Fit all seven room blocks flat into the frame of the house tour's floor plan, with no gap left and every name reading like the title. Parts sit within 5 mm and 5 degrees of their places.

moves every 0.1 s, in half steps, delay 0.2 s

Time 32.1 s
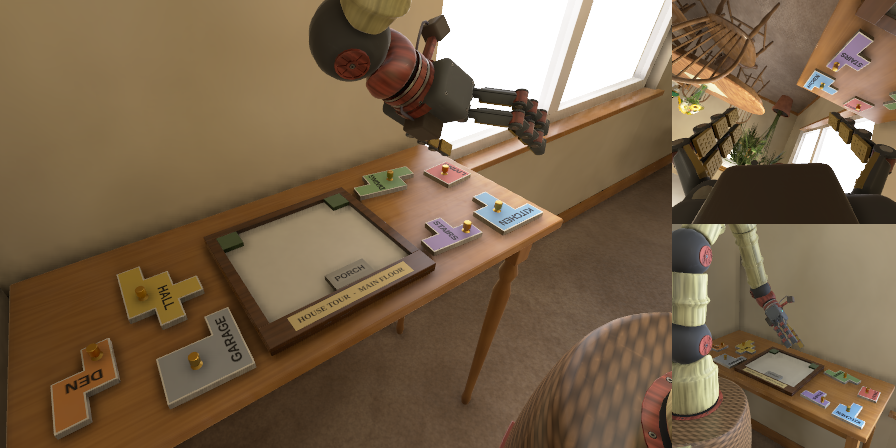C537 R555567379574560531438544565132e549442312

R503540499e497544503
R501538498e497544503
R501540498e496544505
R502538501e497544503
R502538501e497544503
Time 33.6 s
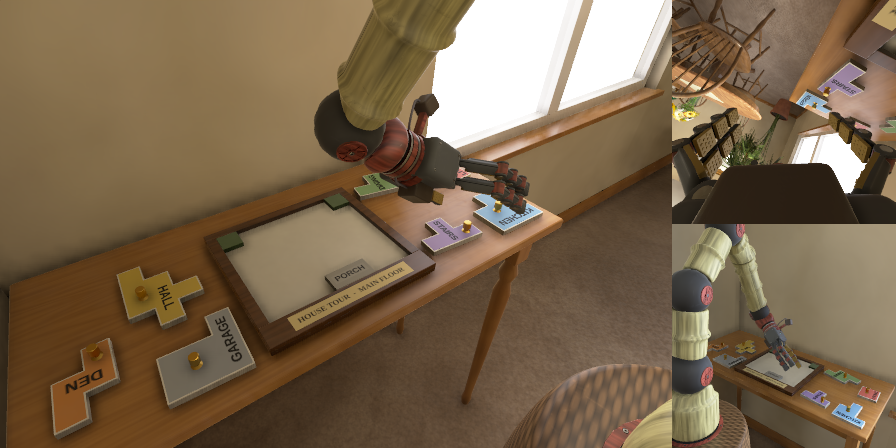C537 R555589379574560531438544565132e550465312

R485488554502524533500
R484490563503528537460
R483490566504530540460
R480492567503530542460
R478492567505530543460
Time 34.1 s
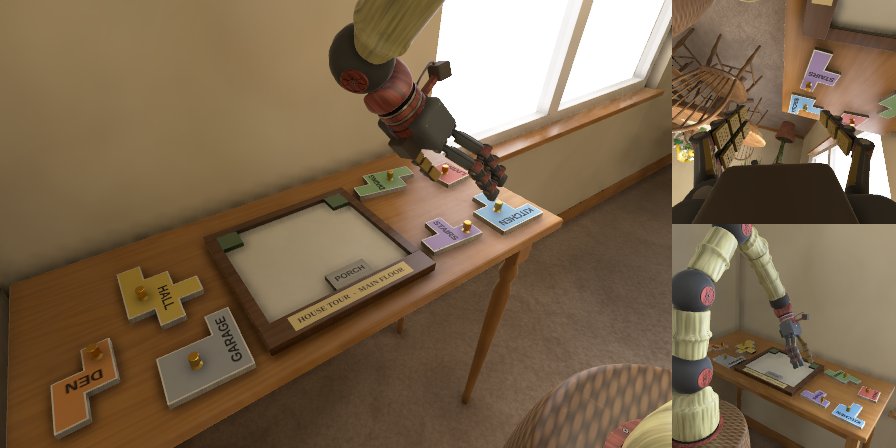C537 R551587393561578517444526579107e555464316

R481494566506530541460
R481494566506530541461
R478498567505530543500
R478500567505530543500
R479504565504530540500
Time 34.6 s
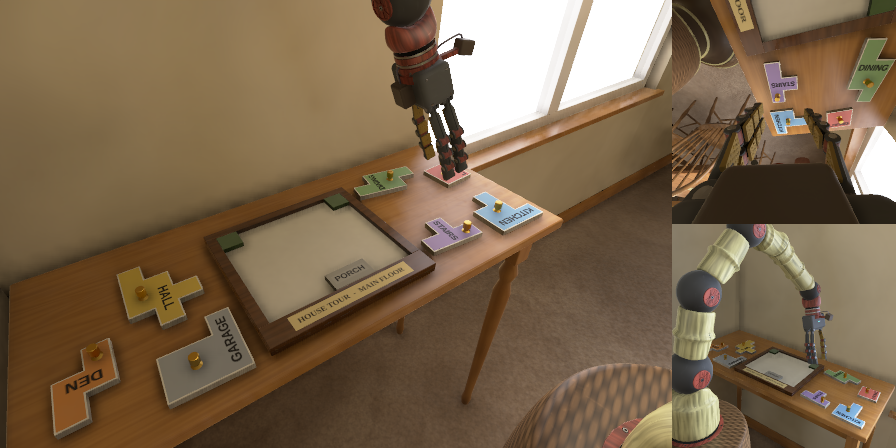C537 R545587411530595507464505593061e561464325

R479504565504530540500
R478508567505530543500
R478512567505532543500
R479514565506532541500
R477518564506530541500
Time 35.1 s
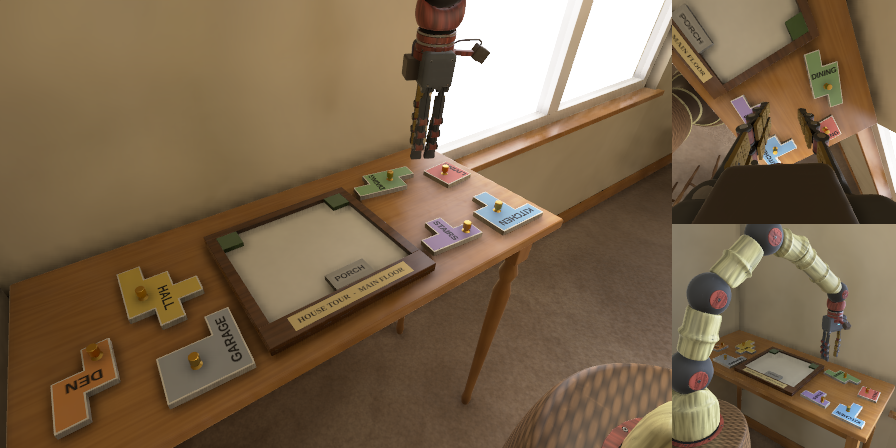C537 R539589430494600507493493600045e567468335

R477522564505530543500
R477524564505530543500
R480528563504530540500
R479532559504528538500
R482534551504526534500
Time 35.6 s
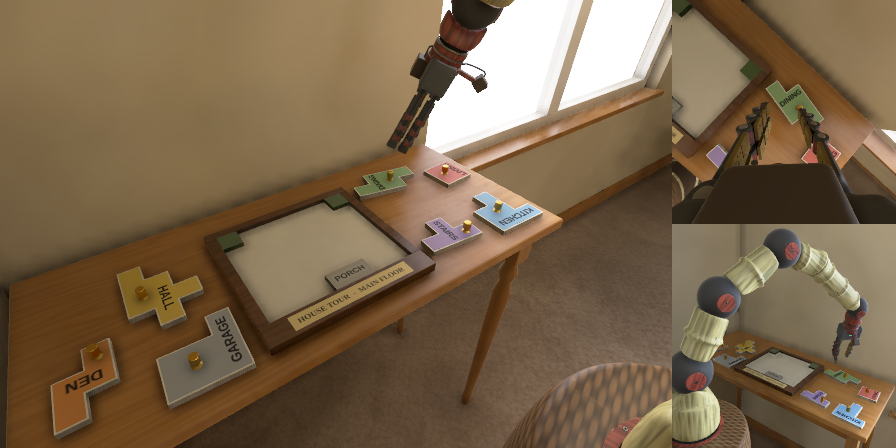C537 R533596451459589518528494596045e573478350

R485532539504522527500
R490530526503514520500
R492524514503510514500
R494514504
R497504497
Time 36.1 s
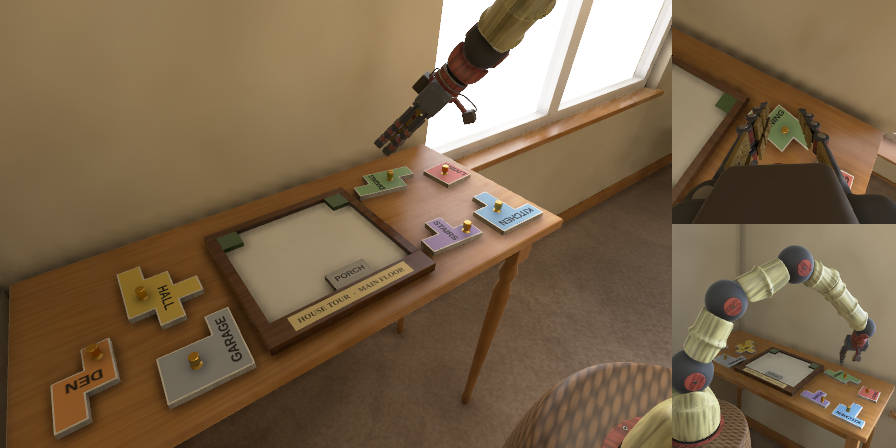C537 R530604462444578529545500589045e576488358

hold
hold
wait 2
R500496496
R498494493
hold
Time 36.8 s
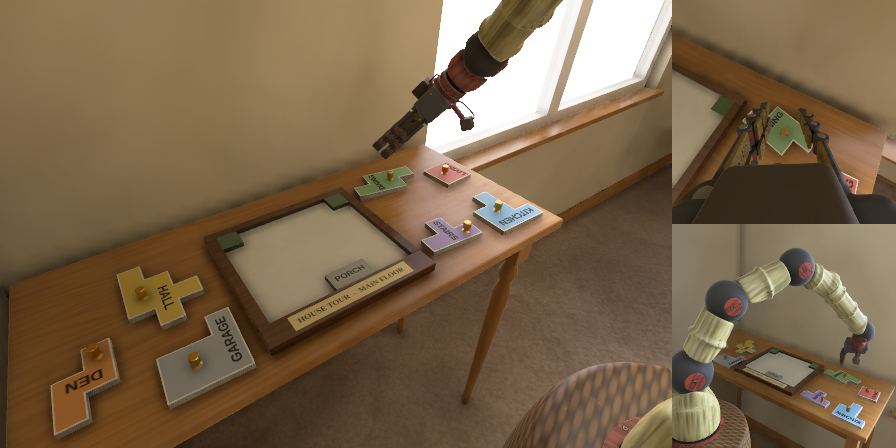C537 R530605462444577529546500589045e576488358

R500494496
hold
R501496498
R503504497
R509526493
R513546490
